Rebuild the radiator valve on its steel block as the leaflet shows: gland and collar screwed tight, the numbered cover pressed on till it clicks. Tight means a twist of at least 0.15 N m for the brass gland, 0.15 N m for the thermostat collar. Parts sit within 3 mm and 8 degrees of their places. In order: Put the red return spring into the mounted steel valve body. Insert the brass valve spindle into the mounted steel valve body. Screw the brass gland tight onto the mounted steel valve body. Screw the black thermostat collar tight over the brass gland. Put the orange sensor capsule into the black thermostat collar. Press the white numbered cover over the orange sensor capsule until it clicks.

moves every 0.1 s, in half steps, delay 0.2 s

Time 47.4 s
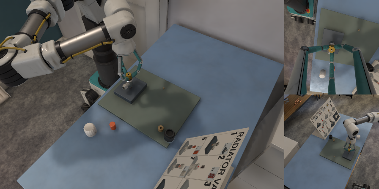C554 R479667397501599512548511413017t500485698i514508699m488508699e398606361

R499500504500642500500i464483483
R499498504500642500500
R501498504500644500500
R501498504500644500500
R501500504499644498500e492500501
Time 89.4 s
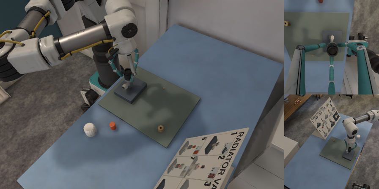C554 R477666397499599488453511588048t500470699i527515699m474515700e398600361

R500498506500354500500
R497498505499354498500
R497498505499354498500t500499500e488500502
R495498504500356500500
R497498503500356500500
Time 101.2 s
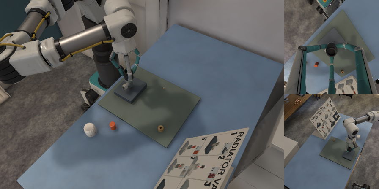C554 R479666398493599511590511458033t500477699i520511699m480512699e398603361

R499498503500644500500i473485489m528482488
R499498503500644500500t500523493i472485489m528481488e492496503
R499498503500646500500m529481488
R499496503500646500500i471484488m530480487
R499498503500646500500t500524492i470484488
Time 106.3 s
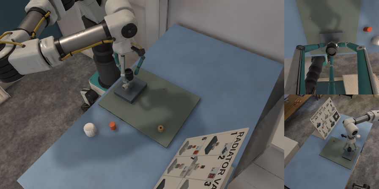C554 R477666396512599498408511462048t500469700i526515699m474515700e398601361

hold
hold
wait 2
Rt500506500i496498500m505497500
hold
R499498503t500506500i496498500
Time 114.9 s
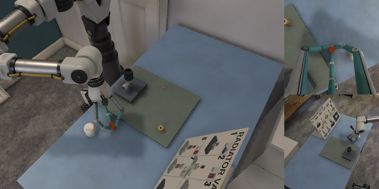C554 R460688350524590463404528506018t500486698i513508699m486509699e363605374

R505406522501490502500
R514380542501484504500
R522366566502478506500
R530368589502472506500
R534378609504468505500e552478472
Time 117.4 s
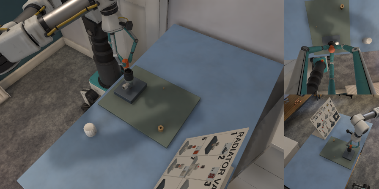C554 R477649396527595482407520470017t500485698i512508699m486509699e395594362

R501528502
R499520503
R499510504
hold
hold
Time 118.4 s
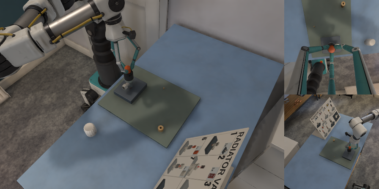C554 R478656396526595481407519469018t500485698i512508699m486509699e395597362

R499488503499494498500t500498500i502501500m499501500
R499472503t500494500i506503500m496502500
R496456499t500488500i511506500m490505500
R480452479497506499500t500484501i515507500m486507500
R457458453495514497500t500488501
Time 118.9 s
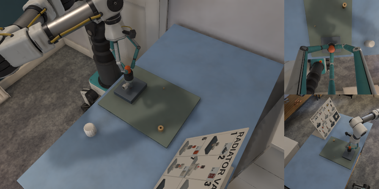C554 R478655395527595482408520466027t500480698i516511699m482511699e394597362

R432474428494524496500i506503500
R414492411491532492500i502501500
R406510401491540492500
R403524397494544494500
R405538397494548496500
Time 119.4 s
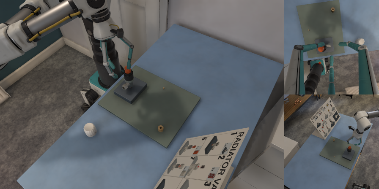C554 R469648385527593477405521475059t500464699i531518699m469518699e380598366

R407548398497548497500
R411560403497546497500e400524567
R415570410495544497500e413524562
R428574423494536496500
R441572437494530496500
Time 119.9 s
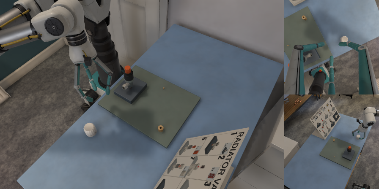C554 R449656363521592466403525506059t500464699i531518699m468518699e355603378

R458560457495520497500
R472544473497512499500
R487526485497506499500
hold
hold
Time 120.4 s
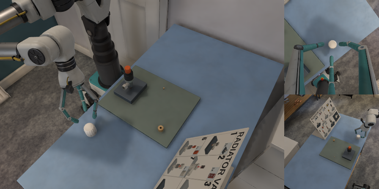C554 R437670350516590460407527524059t500464699i531518699m468518699e345605387

hold
hold
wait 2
R503512497
R505528490
R506546485
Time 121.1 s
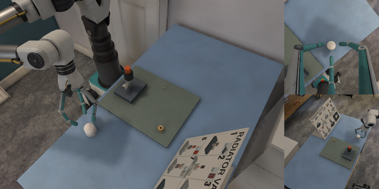C554 R436672349516590460407528525059t500464699i531518699m468518699e344605388

R506552485
R504554492
R503548497
R501540502
R501530502
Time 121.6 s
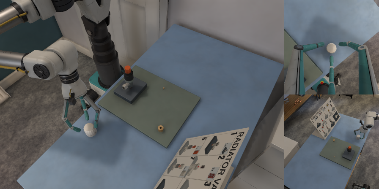C554 R437680346516590460407528525059t500464699i531518699m468518699e345605386

R499518503
hold
R499502503
hold
R501498504
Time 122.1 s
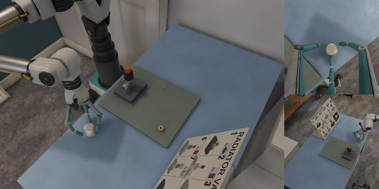C554 R437687346516590460407528525059t500464699i531518699m468518699e346605386

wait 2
Rt500505500i496498500m504498500
hold
Rt500505500i496498500m504498500
Rt500505500i496498500m504498500
Rt500505500i496498500m504498500
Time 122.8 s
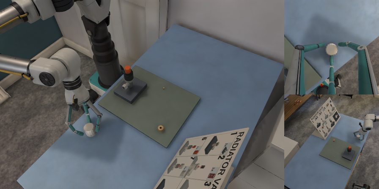C554 R438687346516590460407528525052t500468700i528516699m471517699e346605386

Rt500505500i496498500m504498500
Rt500505500i496498500m504498500
Rt500501500i499499500m501499500
Rt500511497i486491496m514491496
Rt500521493i473484490m527484490
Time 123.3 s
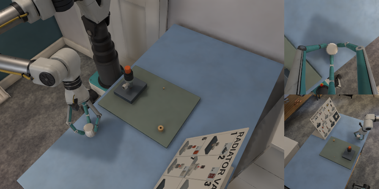C554 R438687346516590460407528525042t500474700i524514700m475515700e346605386

Rt500528489i466480485m535480485
Rt500527490
R501488502t500525491
R501472502500498500500t500524492i467479486m534479486
R503448508501496502500e493504504
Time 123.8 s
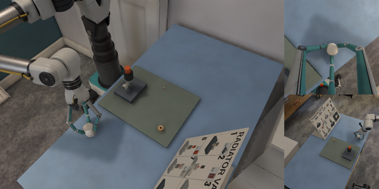C554 R438687346516590460407528525037t500477698i522514699m477514699e346605386

R507422515501490502500e497506503
R518400528501486502500e505504496
R530384545501478504500e518502484
R540378565502474506500
R549380579502468506500
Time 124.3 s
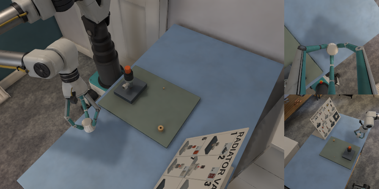C554 R439676347517590461406527521037t500477698i522514699m477514699e346605386

R557390591502466506500
R562400599502464506500
R567412606504464505500
R571424613506464504500
R574436617505464503500
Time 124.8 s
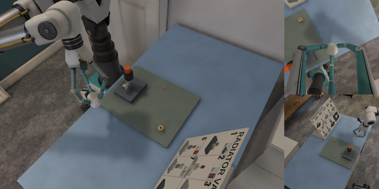C554 R450654362522591466403524501037t500477698i522514699m477514699e356603378

R577448618506466500500
R574464615506470498500e599468461
R567478608506474498500i467478485m534480485
R555490591506482498500
R541502566504488499500
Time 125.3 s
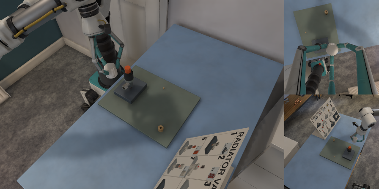C554 R465641386528593475405523478037t500477698i522514699m477514699e378596367

R525506542e529492492
R512504523e504496499
hold
R502498506500498500500
hold
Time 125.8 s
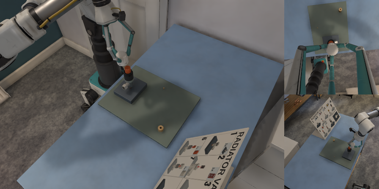C554 R474641399531593479408524470037t500477698i522514699m477514699e392592363

hold
hold
hold
R509508497
R520516489499500503500
R525526486497500505500
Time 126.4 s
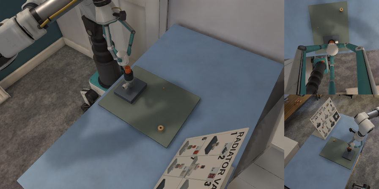C554 R474641399531593480408524469037t500477698i522514699m477514699e392592363

R521530487t500523493
R512532492
R506530498
R503528501
R501528504
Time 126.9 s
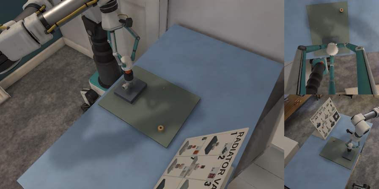C554 R478647396529593479407522469037t500477698i522514699m478514699e395594362

R499528503
R499528503
R499524503
R499518503
hold
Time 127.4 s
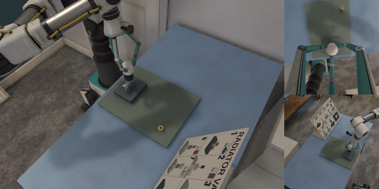C554 R478653396529593479407522469037t500477698i522514699m478514699e394596362

hold
R501504502
hold
hold
R501498502
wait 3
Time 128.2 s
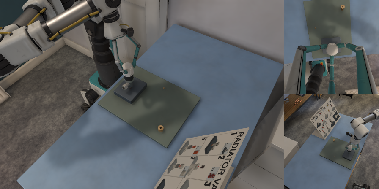C554 R478655396529593479407522469037t500477698i522513699m478514699e394597362

R499498503
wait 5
Ri466479485
hold
Rt500519495i472483489m527484490
R501500504t500507498i489493497m511494497
R501502504500498500500t500499500i501500500m499500500
R501504504500496500500t500499500i501501500m499501500
R501502504500494500500t500499500i501501500m499501500
R501498502500494500500t500498500i501501500m499501500
R501490502500494500500t500494500i504502500m496502500
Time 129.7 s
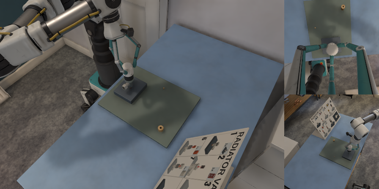C554 R478655396529593479408522468042t500474699i524515699m476515699e394597362

R501474502t500488500i509505500m489505500
R499456503t500488500i510505500m489505500
R497436499500502500500t500492500m493503500
R492420490499508498500t500496501
R480412465499520496500
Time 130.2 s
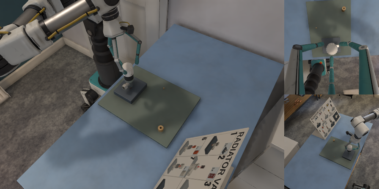C554 R478651396530593480409522465066t500461699i534520699m465520699e393596362

R465412438498532494500m500500501
R454430418498538494500
R452452413496536495500
R459476427497526497500
R470492447497518497500
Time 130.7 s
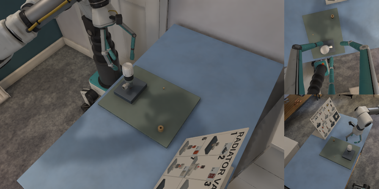C554 R472635385529592475405525481069t500459700i535520699m464521700e388593364

R482498470
R491500486
hold
hold
hold
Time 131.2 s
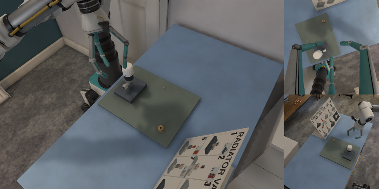C554 R467634375528592471404526491069t500459700i535520699m464520700e379595366

hold
R499498504
hold
hold
hold
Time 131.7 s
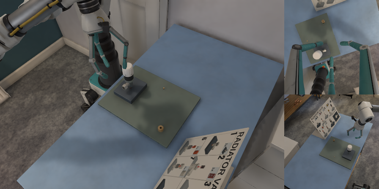C554 R467634375528591471404526491069t500459700i535520699m464520700e379596366

hold
hold
hold
hold
hold
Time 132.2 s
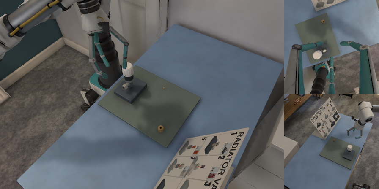C554 R467634375528591471404526491069t500459700i535520699m464520700e379596366

done
